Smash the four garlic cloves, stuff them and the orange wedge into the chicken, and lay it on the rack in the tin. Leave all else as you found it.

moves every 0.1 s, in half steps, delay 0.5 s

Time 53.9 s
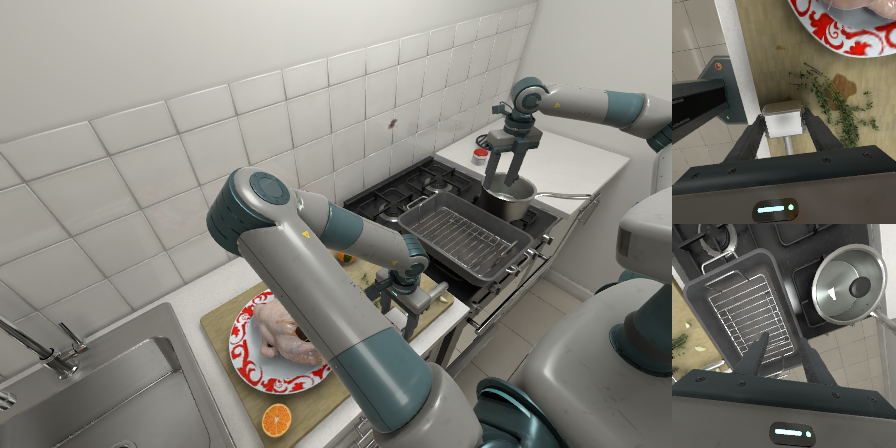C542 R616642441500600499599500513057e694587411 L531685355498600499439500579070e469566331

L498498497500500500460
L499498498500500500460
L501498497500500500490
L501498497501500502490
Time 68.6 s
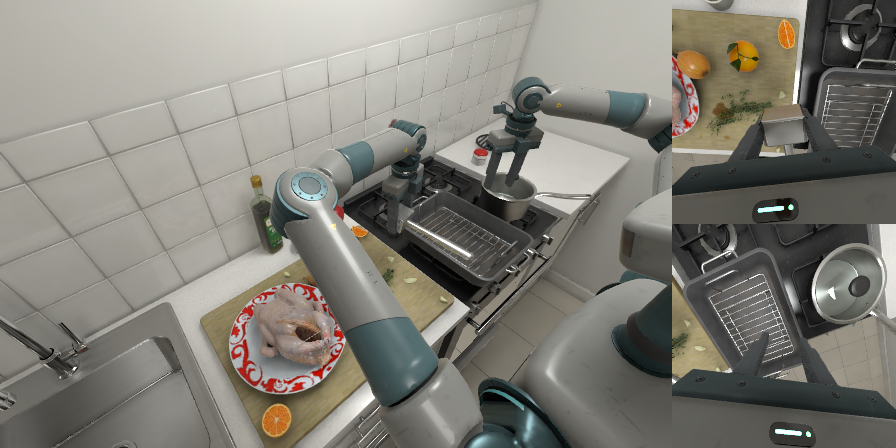C542 R616642441500600499599500513057e694587411 L538652413501600499562500578062e481580349

L490492469498458501500e495478482
L489490467498458501500
L490490466499458503500
L492490465501458502500
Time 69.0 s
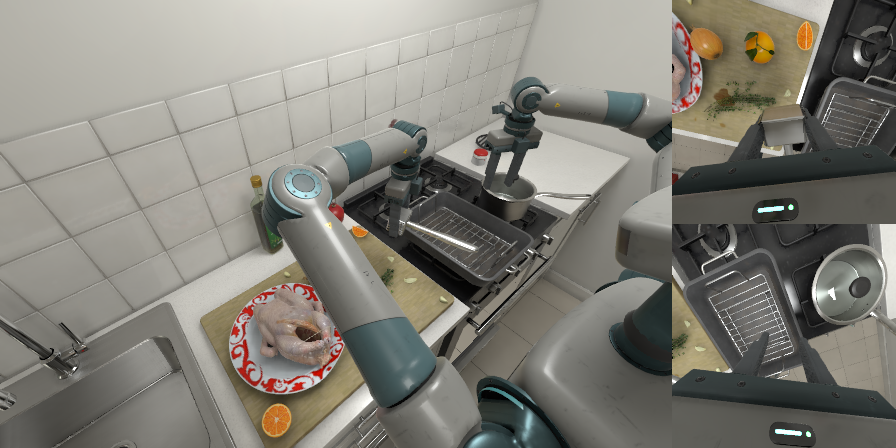C542 R616642441500600500599500513057e694587411 L537651409500600500542500591062e479576346

L492490465501458502500
L490492466499458503500
L490490466498458501500
L490492466498458501500e498476480
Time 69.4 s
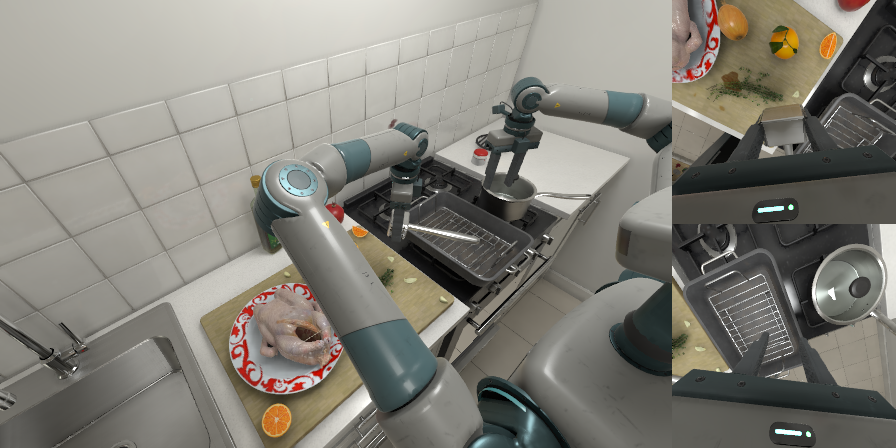C542 R616642441500600499599500513057e694587411 L535650404499600499517501599062e478571342

L490490466501458502500
L490490466501458502500
L491490468501458502500
L491492468499460503500
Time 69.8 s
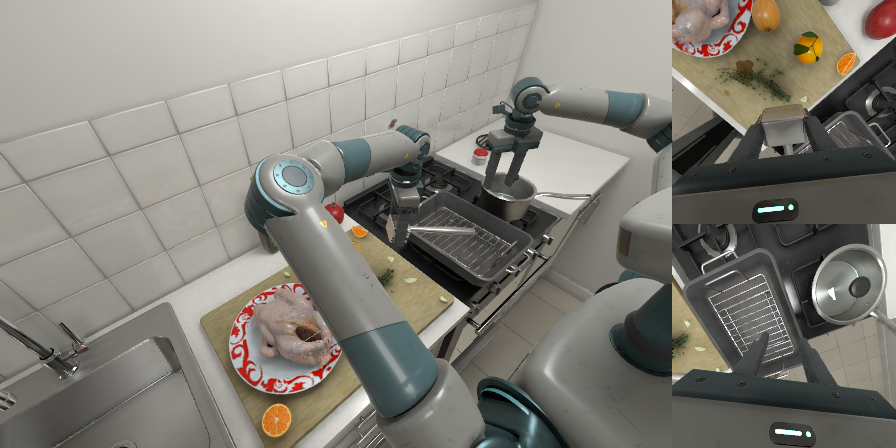C542 R616642441500600499599500513057e694587411 L533649398497600499490501599062e476567338

L492492473499466503500
L494492476500470500500
L496494480500476500500
L495494482500480500500
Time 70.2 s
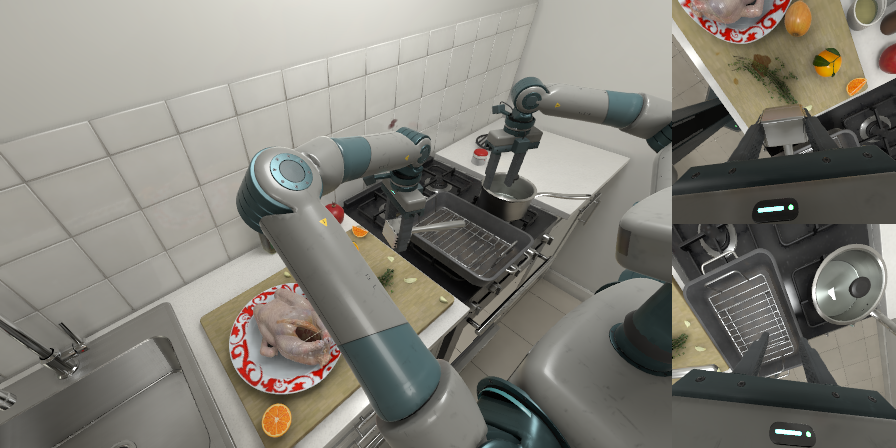C542 R616642441500600499599500513057e694587411 L532648393496600498464500593062e476562334

hold
L499496494
hold
L501498497502500499500
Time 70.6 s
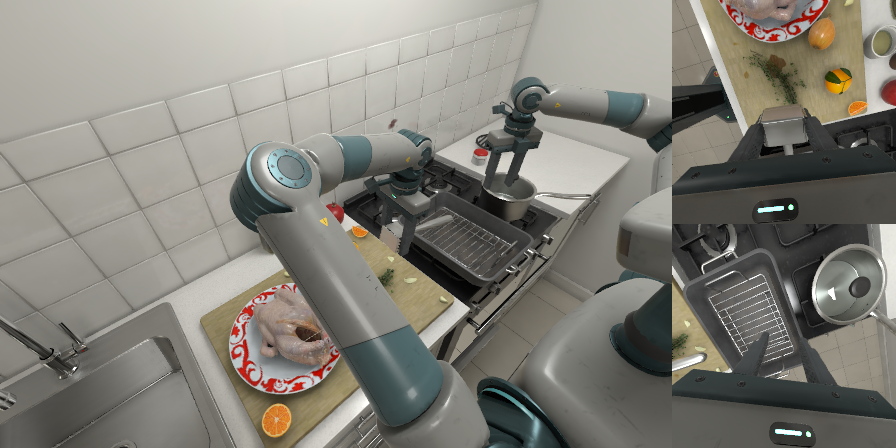C542 R616642441500600499599500513057e694587411 L530647388495600497445500583062e476559331

hold
L500496496
B499500500
B492504500
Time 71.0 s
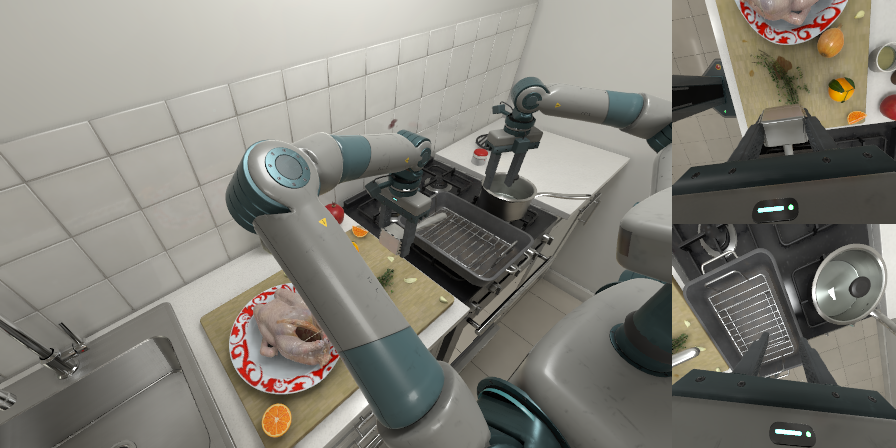C542 R616642441500600499599500513057e694587411 L530647387495600496439500579062e476558330

B479512500
B466519500
B457523501
B454524501
B458522501
